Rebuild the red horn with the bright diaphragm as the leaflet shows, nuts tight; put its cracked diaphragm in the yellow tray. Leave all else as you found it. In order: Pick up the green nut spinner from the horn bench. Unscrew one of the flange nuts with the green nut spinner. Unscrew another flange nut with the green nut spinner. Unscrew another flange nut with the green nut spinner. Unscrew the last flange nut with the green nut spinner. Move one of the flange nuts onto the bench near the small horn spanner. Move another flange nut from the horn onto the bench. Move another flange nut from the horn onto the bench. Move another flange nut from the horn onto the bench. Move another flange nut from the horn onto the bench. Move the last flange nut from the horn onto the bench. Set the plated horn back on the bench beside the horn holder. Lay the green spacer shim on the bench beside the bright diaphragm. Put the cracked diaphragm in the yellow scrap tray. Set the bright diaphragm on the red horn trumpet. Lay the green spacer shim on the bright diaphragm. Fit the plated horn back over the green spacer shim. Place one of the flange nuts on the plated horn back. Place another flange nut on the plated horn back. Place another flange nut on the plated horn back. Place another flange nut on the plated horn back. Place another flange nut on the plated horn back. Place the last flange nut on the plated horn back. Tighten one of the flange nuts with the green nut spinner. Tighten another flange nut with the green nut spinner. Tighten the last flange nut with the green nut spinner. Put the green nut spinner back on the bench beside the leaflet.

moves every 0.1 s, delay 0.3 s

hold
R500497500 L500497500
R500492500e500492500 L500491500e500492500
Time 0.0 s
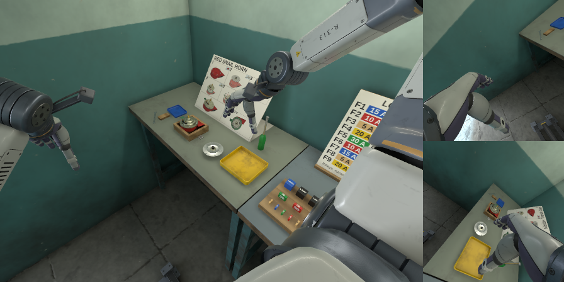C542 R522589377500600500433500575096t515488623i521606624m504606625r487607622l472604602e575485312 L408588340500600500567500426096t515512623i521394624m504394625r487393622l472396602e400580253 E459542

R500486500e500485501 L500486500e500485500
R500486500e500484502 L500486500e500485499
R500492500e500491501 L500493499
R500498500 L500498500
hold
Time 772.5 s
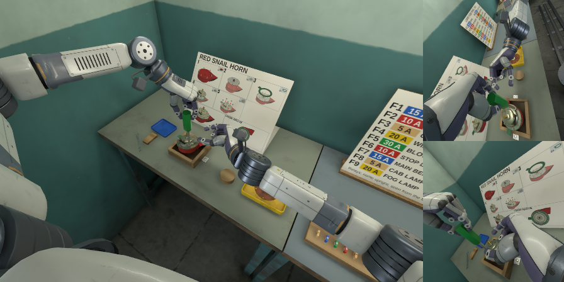C548 R494617367412531536538500592022t515521624i515573625m506543574r490540566l478539559e588601271 L480603373500600500400500504011t513471624i515436625m506455563r490457556l478459551e396546323 E524548

L492498497500461499500
L493499498500460499500
R498500502 L493500499500459500500
R496500502500499500500 L493501500500459500500
R493500503 L492500501500457500500
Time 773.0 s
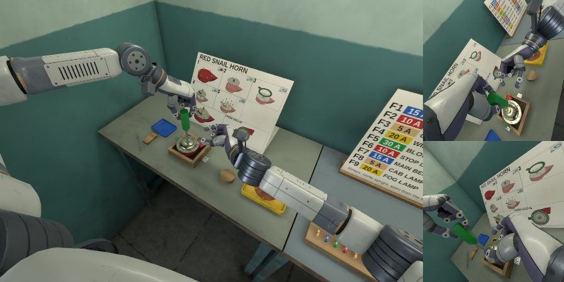C547 R494617367412531536538500592022t515521624i515573625m506543574r490540566l478539559e588601272 L478601373501600500408501460011t514472624i515436625m506455563r490457556l478459551e389544317 E524548

R490500504e493497507 L491499501500453500500
R486500505500499500500 L491499502500449500500
R486500506 L491500504500446500500
R486500505500499500500 L492500505500444500500
R489500504500499500500 L493502505500442501500e541493533
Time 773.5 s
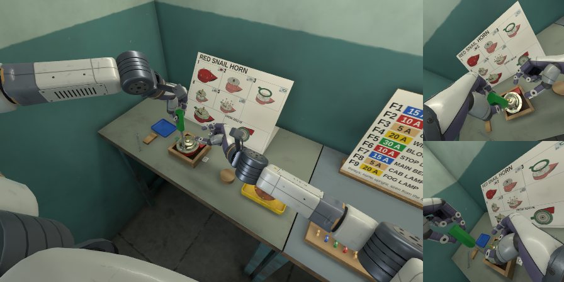C547 R491617368412531535537500593022t515521624i515573625m506543574r490540566l478539559e586600273 L474601373501600500461501408011t514472624i515436625m506455563r490457556l478459551e388544315 E524548

R493500503 L494504505500446501500t503482495e541493530
L496503504500458501500e533495522
R499500500 L497503503499473501500
L498501501499487501500
hold
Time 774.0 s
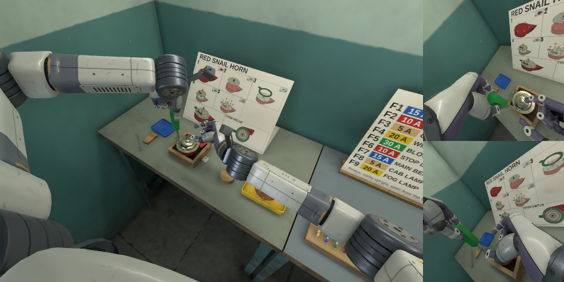C548 R485617370411531534536500593022t515521624i515573625m506543574r490540566l478539559e580600276 L470602375501600502553501415011t514472624i515436625m506455563r490457556l478459551e403542329 E524548

hold
hold
L503502494500491500500
L504504490501482499500
L504504491501486499500
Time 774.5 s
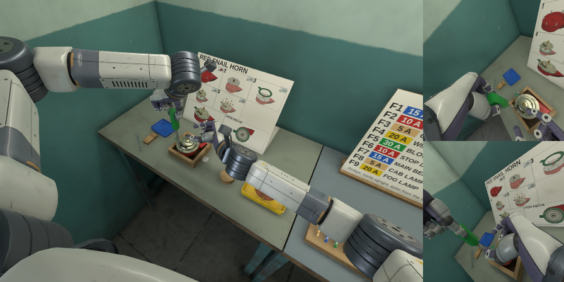C548 R485617370411531534536500593022t515521624i515573625m506543574r490540566l478539559e580600276 L469603375500600501572501431011t515472624i515436625m506455563r490457556l478459551e409542332 E524548

L501501496500494500500
L500500499
hold
hold
hold
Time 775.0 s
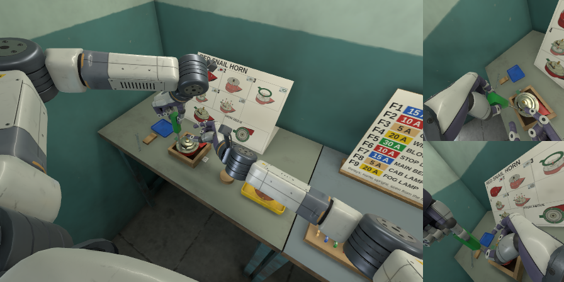C548 R485617370411531534536500593022t515521624i515573625m506543574r490540566l478539559e580600276 L470604372500600502583501445011t515472624i515436625m506455563r490457556l478459551e412543334 E524548

hold
L500500500
L500501500
L500503500
hold
L501501501
L501500501500500499500
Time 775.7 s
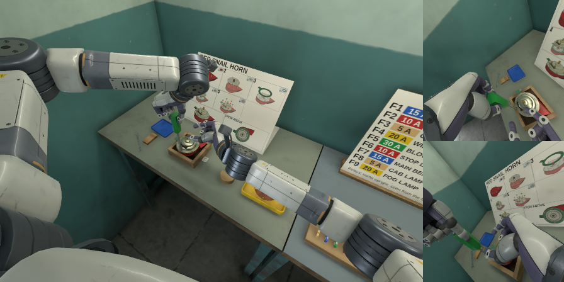C548 R485617370411531534536500593022t515521624i515573625m506543574r490540566l478539559e580600276 L470604373500600502583501445011t515472624i515436625m506455563r490457556l478459551e413543334 E524548

L500500500
hold
hold
hold
L500498500
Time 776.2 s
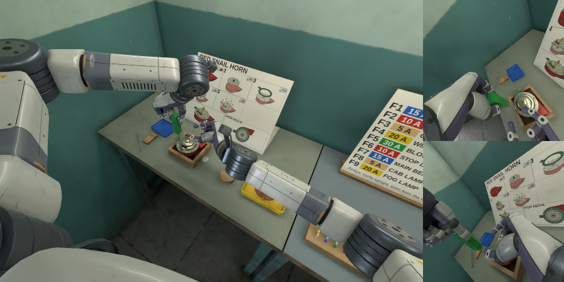C548 R485617370411531534536500593022t515521624i515573625m506543574r490540566l478539559e580600276 L470605373501600502583500445011t515472624i515436625m506455563r490457556l478459551e413544334 E524548

L500497500
L500498500
L500500500
L500501500
hold
hold
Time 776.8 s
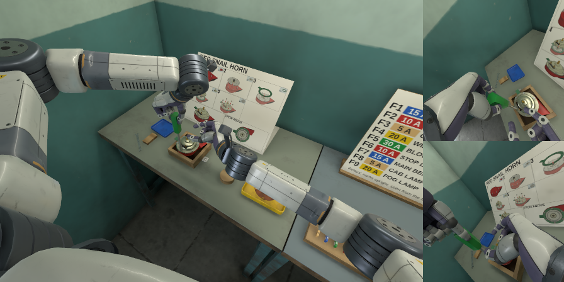C548 R485617370411531534536500593022t515521624i515573625m506543574r490540566l478539559e580600276 L470604373501600502583500445011t515472624i515436625m506455563r490457556l478459551e413543334 E524548

hold
L500501500
L500502500
L500503500
L500502500
hold
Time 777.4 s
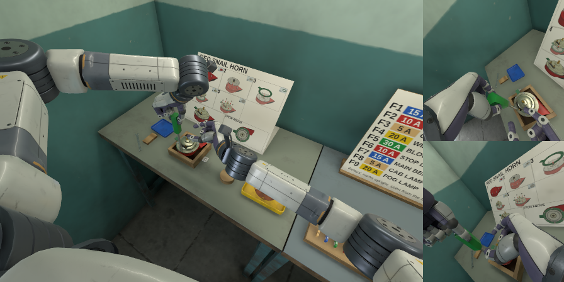C548 R485617370411531534536500593022t515521624i515573625m506543574r490540566l478539559e580600276 L470605373501600502583500445011t515472624i515436625m506455563r490457556l478459551e413544334 E524548

hold
L500500500500510500500
L500501500500521500500t503484496i503516495e486496492
L500501500500536501500t503485496i503515495
L500500500499547501500t502486496
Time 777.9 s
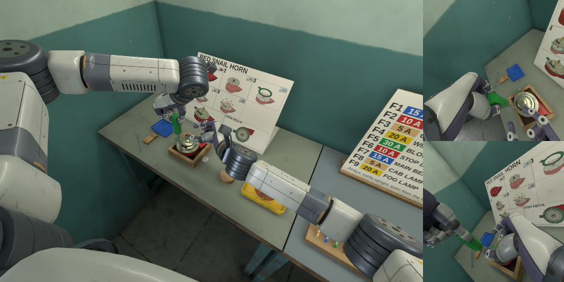C548 R485617370411531534536500593022t515521624i515573625m506543574r490540566l478539559e580600276 L470606373501600502583500444011t515472624i515436625m506455563r490457556l478459551e413544334 E524548

L500500501499554500500i502514496
L500501501500555500500e458504467
L500501501500554500500t500486496i501513496
L501501500500553500500t500487497
L501500500500550500500
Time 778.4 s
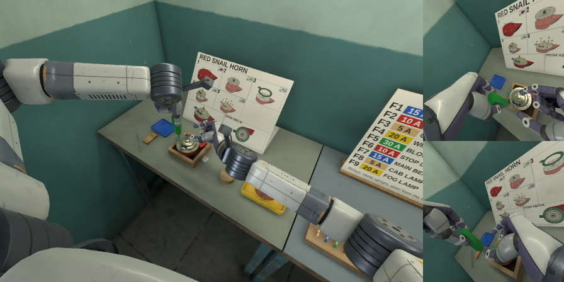C547 R485617370411531534536500593022t515521624i515573625m506543574r490540566l478539559e580600276 L470606373500600500523500403011t517472624i516436626m506455563r490457556l478459551e399544326 E524548

L501500500500545499500
L501501501500542499500
L500501501500541499500
L501500501500540499500e503498503
R499500501 L501500500500540500500
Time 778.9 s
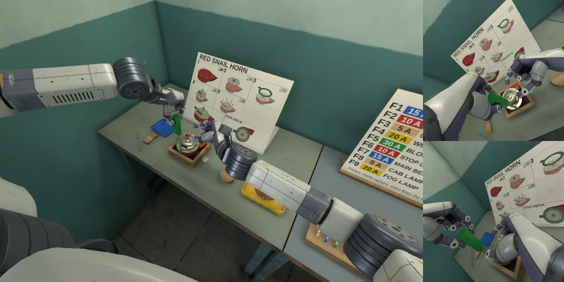C547 R485617370411531534536500593022t515521624i515573625m506543574r490540566l478539559e580600276 L471606373499600500440500420011t516472625i515436625m506455563r490457556l478459551e386546313 E524548

R496500501 L501500500500542500500
R493500501 L501500500500543500500
R487500502 L501500499500548500500
R482500503 L501500499500552500500
R479500503 L501500499500555499500
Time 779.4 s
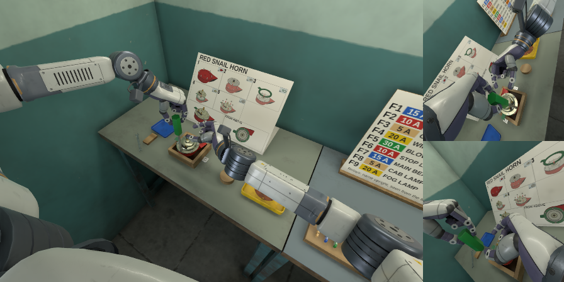C547 R484617370411531534536500593022t515521624i515573625m506543574r490540566l478539559e579600276 L471607373500600500402499480011t516472625i515436625m506455563r490457556l478459551e387547315 E524548

R479500503e482500507 L501500499500556500500
R482500503 L501500498500555500500
R488500502e492498503 L500500498500555501500e545495526
R494500501e494499502 L499500499500555501500
Re498500500 L499500499500555501500
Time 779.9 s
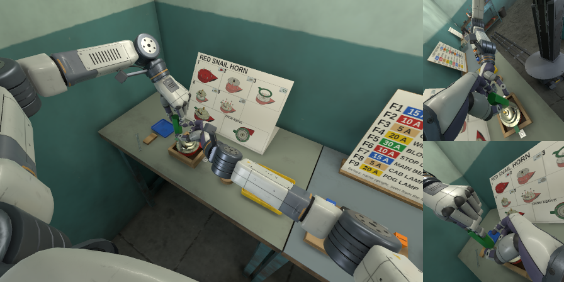C548 R474617372411531534536500593022t515521624i515573625m506543574r490540566l478539559e571600278 L472606373501600501426500567011t516472625i515436625m506455563r490457556l478459551e403549328 E524548

L499500499500555501500t499487496
L498500500500553502500e529494510
L499500500500537502500
hold
hold
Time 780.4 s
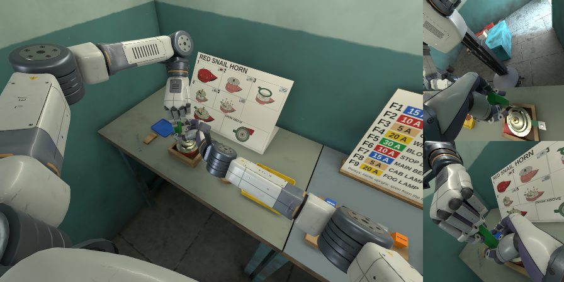C548 R472617372411531534536500593022t515521624i515573625m506543574r490540566l478539559e568600280 L471606372502600500513500599011t516472624i515436625m506455563r490457556l478459551e422547339 E524548

hold
hold
Rt500505500i500495500 Lt501490497i502510497
Lt500496499i501504499
Rt500505500i500495500 Lt500501500i500499500
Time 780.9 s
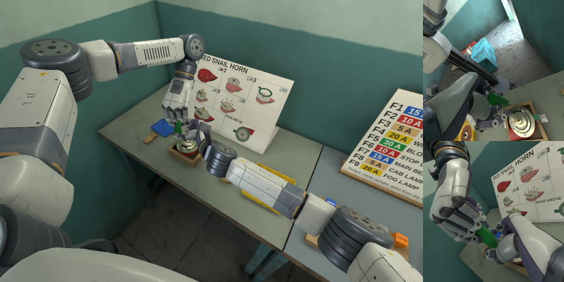C548 R472617372411531534536500593022t515521624i515573625m506543574r490540566l478539559e568600280 L471606372500600499535501594011t515472624i515436625m506455563r490457556l478459551e427546340 E524548

Rt500504500i500495500 Lt500503500i500497500
Rt500504500i500495500 Lt500505500i500495500
Rt500505500i500494500 Lt500508500i500491500m500501505r500501502l501502502
Rt500501499i500498499 Lt500506500i500493500m500502507r500502506l500502505
Rt500506498i501493498m500501499r500500499 Lt500503500m500501509r500502504
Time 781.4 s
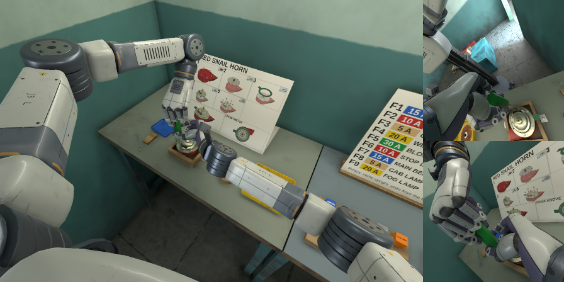C548 R472617372411531534536500593013t515526625i515566626m506543574r490540566l478539559e568600280 L471606372500600500535500594015t515475624i515434626m506455563r490457556l478459551e427546340 E524548

Rt501511497i502489497m500500497r500500497l501500497 Lr500503504
Rt501513497i502487497 Lm500499504r500502504l500500502
Rm500500497r500500497
Rt501513497i501487496m500500497r500500497l501501498 Ll501500502
Rm500500497l501501498 Lm500500501r500499502
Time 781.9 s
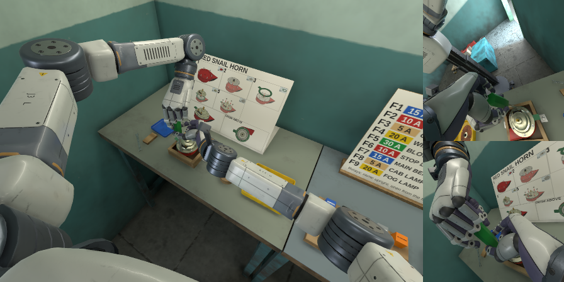C548 R472617372411531534536500593011t515528624i516564625m506543572r490540564l479539558e568600280 L471606372500600500535500594025t515481624i515426626m506457572r490460561l478461556e427546340 E524548

Rm500500497r500500497l500501498 L499500500500492500500l501500502
L499500500500481500500l500500502
Ri502488496m500500497r500501497l500500498 L499500501500465500500
L500500501501453500500e475503491
Rm500500497r500501498l500501498 L500500501501447499500
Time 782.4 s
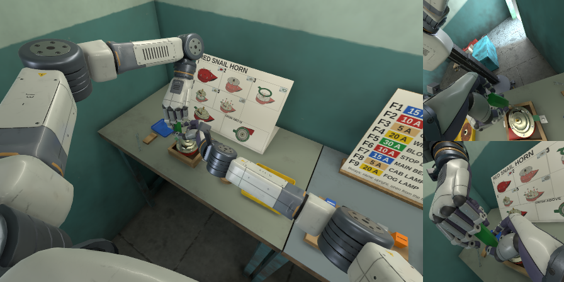C548 R472617372411531534536500593011t515528624i515564625m507544567r490540560l479540554e568600280 L471606372500600500528500596025t515481624i515426626m506456574r490460565l479461558e426546340 E524548

R499500501 L500500500500446499500e462500483
Rm500501498r500501498 L499500500500445499500
L500500501500445500500
L500500501500445499500e457499471
L500500501501445499500
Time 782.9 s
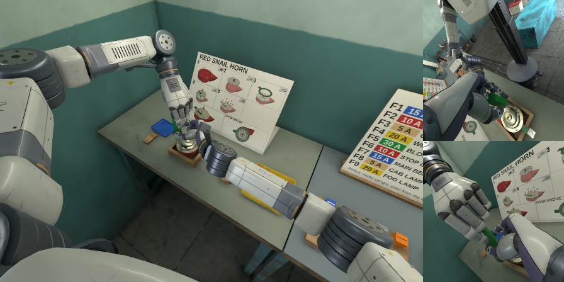C548 R472617373411531534536500593011t515528624i515564625m507544564r490541557l478541552e568600280 L471606372500600500446500584025t515481624i515426626m506456574r490460566l478461559e413548335 E524548

L500499500501447499500
L500500499501448499500
L501499499501453499500
L501499500500457499500
L501500500500460500500
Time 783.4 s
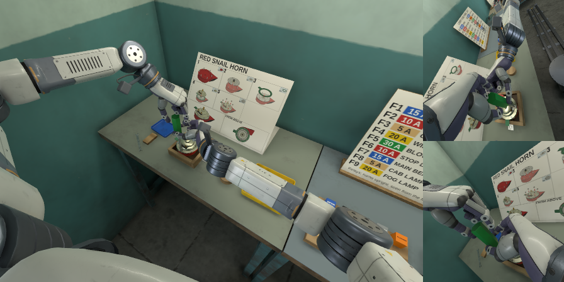C547 R472617373411531534536500593011t515528624i515564625m507544563r490542556l478541552e568600280 L471607373499600500400499504025t515481624i515426626m506456574r490460566l478461559e393547321 E524548

L500500500500461500500e495494492
L500500500500461500500
L500499500500460500500
L500500501500458500500
L500500502501455500500e514503516
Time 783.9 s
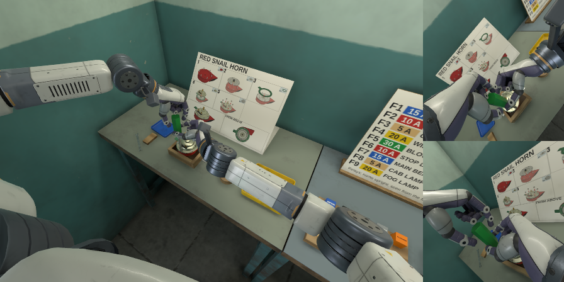C548 R472617373411531534536500593011t515528624i515564625m507544563r490542556l478541552e568600280 L471606373500600500424500435025t515481624i515426626m506456574r490460566l478461559e385546312 E524548

L500500501501451500500
L500500500500447500500
L500500501500445500500
R501500500 L500501501500445501500e543493534
L500500500500444501500
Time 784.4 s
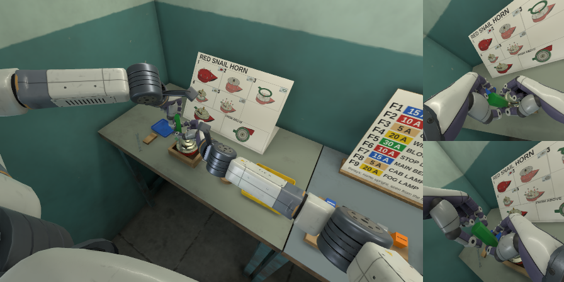C547 R472617373411531534536500593011t515528624i515564625m507544563r490542556l478541552e568600280 L471606373500600500494500400025t515481624i515426626m506456574r490460566l478461559e390546317 E524548

L500499500499444501500e547496528
L500501499499444501500e545490523
L500501499499445501500e544478518
L500500499499445501500e543469513
L500499500499445500500e538473509
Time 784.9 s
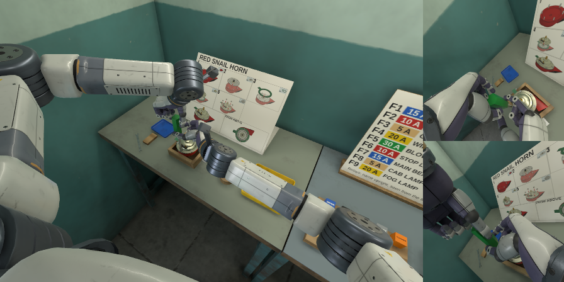C548 R472618373411531534536500593011t515528624i515564625m507544563r490542556l478541552e568600280 L471607373501600500579500439025t515481624i515426626m506456574r490460566l478461559e410545333 E524548

L500498500500460500500e523483504
L500499500500481500500
L499500500
hold
hold
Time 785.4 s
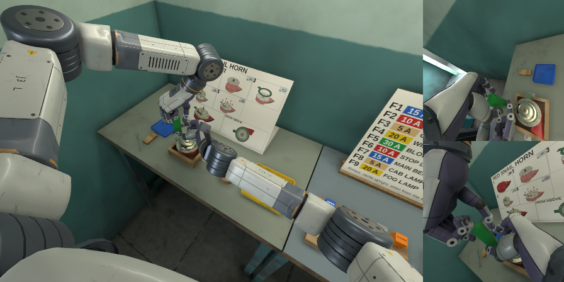C548 R472617373411531534536500593011t515528624i515564625m507544563r490542556l478541552e568600280 L470606373500600500598500518025t515481624i515426626m506456574r490460566l478461559e428533339 E524548

Rt501509498i501492498r500501500 Lt500495500i500505500
Rt500502500i500498500r500501500
Rt500498500i500501500r500499500 Li500505500
Rt500496500i500503500r500499500 Lt500496500i500506500
Rt500494500i500507500m500500501r500499501l500500501
Rt500494500i500508500m500499506r500498503 Lt500496500i500506500
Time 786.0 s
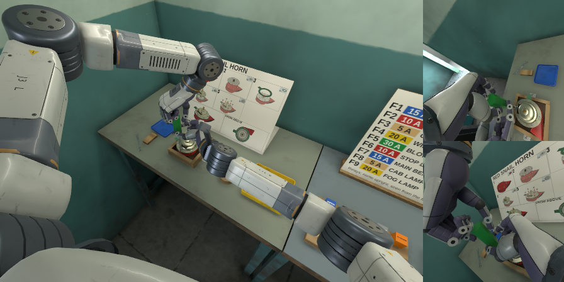C548 R472617373411531534536500593012t515528624i515565626m507544563r490543556l478541552e568600280 L470606373500600500598500520020t515477624i515429626m506456574r490460566l478461559e429533339 E524548

Rt500497500i500505500m500498507r500499506l501498505 Lt500496500i500506500
Rm500499507r500500504l500499504 Lt500499500i500503499
Rm500500506r500500503l500499502 Lt500494499i501507498m500500499r500500499l500500499
Rr500500502l500500502 Lt501489497i502511496m500500497r500500497l501500497
Lt501486496i502512496
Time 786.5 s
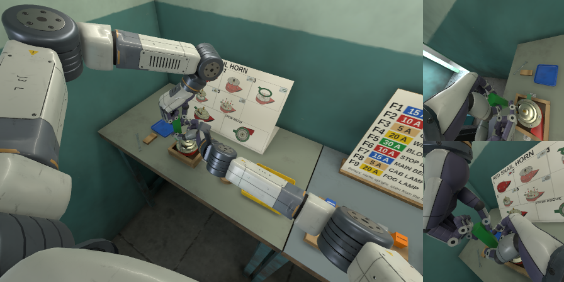C548 R472617373411531534536500593022t515521624i515573626m507543568r491540560l478541553e568600280 L470606373500600500598500519013t515474625i515435626m506456574r490460566l478461559e429533339 E524548

Rr499500502 Lt501485496i502513496m500500497r500500497l501499497
Rr499500502l500500502 Lm500500497r500500497l501500498
Rr500500502 Lm500500497l500500498
Rr500500502 L500500500500503500500m500500497r500500497l500500498
L500500500500512500500
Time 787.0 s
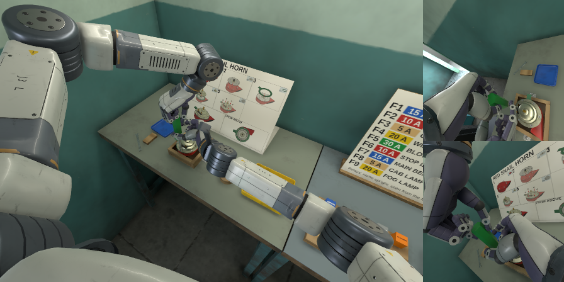C548 R472617373411531534536500593022t515521624i515573626m507543574r490540564l478540558e568600280 L470606373500600500598500519011t515473624i516437625m507456571r490460562l479460556e429533339 E524548

L500500500500523500500m500500497r500499497l500499498
L500500501500538500500e484490493
L500500501500549500500m500500497l500499498
L500500500500554500500m500500497r499499499
L500500500500555500500
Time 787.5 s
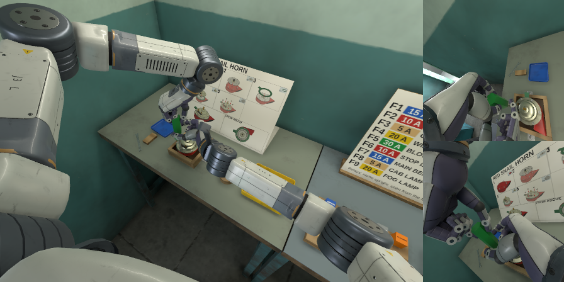C548 R472617373411531534536500593022t515521624i515573626m507543574r490540566l478540559e568600280 L471606373500600500600500496011t515473624i516437625m507456566r491460558l479460553e427533338 E524548

L500500500500555500500
L500500501500554500500m500499499r500499499l500499499
L501500500500554500500e450521472
L501500500500554499500
L500500500500554499500
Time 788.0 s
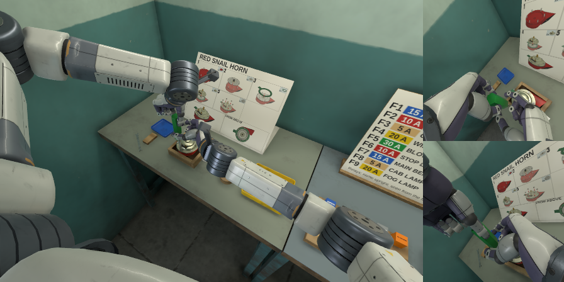C548 R472617373411531534536500593022t515521624i515573626m507543574r490540566l478540559e568600280 L471606373500600500554500416011t515473624i516437625m507456563r490459557l478459551e411531331 E524548

L500500500500552499500
R500500499 L500500500500546500500
L500500500500541499500
L501500500499540499500
L500500500500538499500
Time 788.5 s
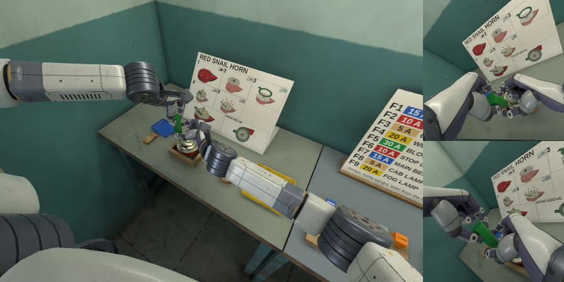C547 R472617373411531534536500593022t515521624i515573626m507543574r490540566l478540559e568600280 L471606373499600500463500407012t515473624i516437625m507455562r490458556l478458551e390540317 E524548

L500500500500537500500
L500500500500537500500
L500500499500540500500
L501500499500541499500
L500500499500545500500e520498520
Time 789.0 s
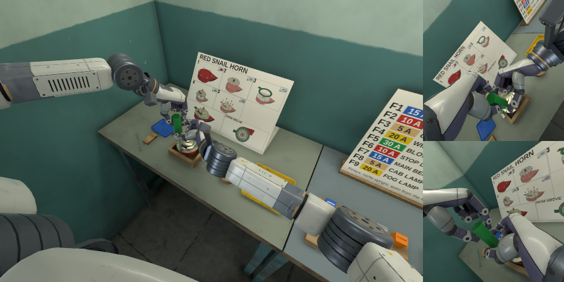C547 R472617372411531534536500593022t515521624i515573626m507543574r490540566l478540559e568600280 L471606373499600500413499451012t515472624i516437625m507455562r490458556l478458551e386543313 E524548

L500500499500550500500
L500500499500554500500
L500500499500555500500e539501530
L499500499500555500500
L499500499499556500500e545497526
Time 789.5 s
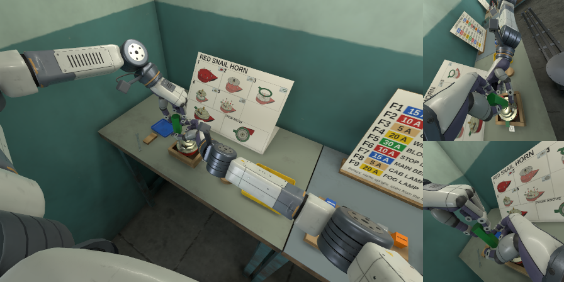C547 R472617372411531534536500593022t515521624i515573626m507543574r490540566l478540559e568600280 L471606373500600500404500528012t515472624i516437625m507455562r490458556l478458551e394543322 E524548

L499500499499556501500
L499500500500556501500
L499500501500556501500e536497513
L498500501501555501500
L498500501501542501500
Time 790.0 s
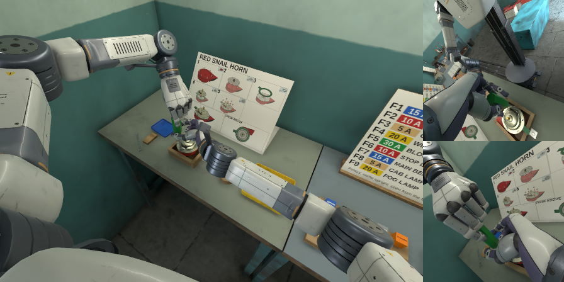C548 R472617372411531534536500593022t515521624i515573626m507543574r490540566l478540559e568600280 L471606372501600500469501595012t515472624i516437625m507455562r490458556l478458551e415543335 E524548

L499500500500521501500
hold
hold
hold
Rt500505500i500494500 Lt501491498i501509498r500499500
